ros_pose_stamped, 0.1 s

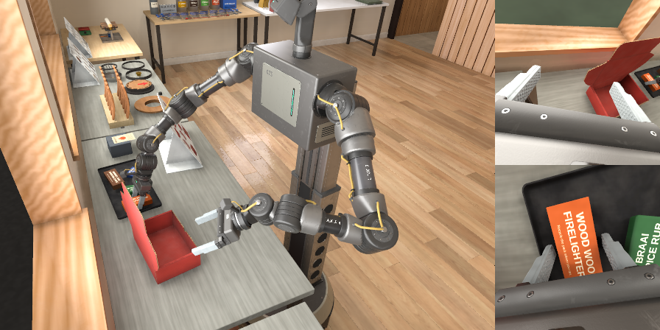R 600 -385 21, 34 -1 -94, -3 -100 0, 73. L 584 251 355, 76 -45 -46, -51 -86 0, 110. Base. Camera 885 946 1125, -45 -68 -57, -84 54 3
right_pose: {position: {x: 0.5997, y: -0.3847, z: 0.0215}, orientation: {x: 0.985, y: -0.013, z: 0.174, w: 0.001}}
right_gripper: {position: 0.0734}
left_pose: {position: {x: 0.5845, y: 0.2507, z: 0.3552}, orientation: {x: 0.826, y: -0.224, z: 0.499, w: 0.136}}
left_gripper: {position: 0.1099}
base: {forward: 0.0000, left: 0.0000, turn_left: 0.000}

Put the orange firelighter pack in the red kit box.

right_pose: {position: {x: 0.5994, y: -0.3854, z: 0.0215}, orientation: {x: 0.985, y: -0.013, z: 0.174, w: 0.002}}
right_gripper: {position: 0.0334}
left_pose: {position: {x: 0.5843, y: 0.2507, z: 0.3552}, orientation: {x: 0.826, y: -0.224, z: 0.499, w: 0.136}}
base: {forward: 0.0001, left: 0.0000, turn_left: 0.000}
